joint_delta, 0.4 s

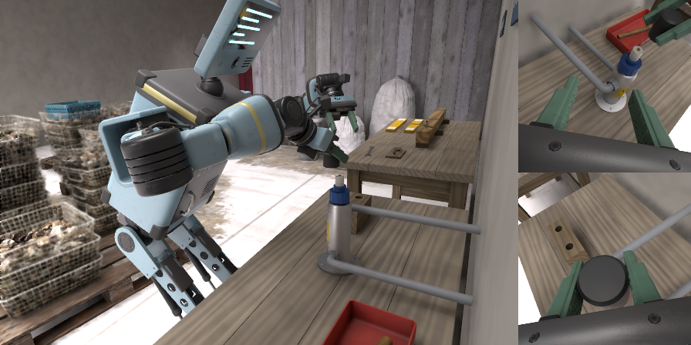R joints 132 51 -89 124 -100 45 26, 516 -75 322, 47 65 -60, 82 -58 1, 41. L joints 113 56 -62 121 -85 56 4, 508 114 356, 39 -72 -57, -88 -47 0, 55. Torso joints 360. Base. Camera 659 -931 566, -37 88 -31, 93 37 -5

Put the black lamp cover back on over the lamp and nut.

R482443481468418494571490 L501501501500501500500500 B500500500
